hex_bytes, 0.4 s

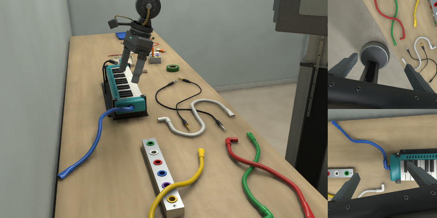R -117 332 954, -32 94 -13, -41 -1 91, 110. L 325 148 784, 0 100 0, -85 0 52, 110. Camera 512, -1 43 90, 100 2 0

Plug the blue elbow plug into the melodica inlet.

8138027B980E8047E3000800800800800800800000
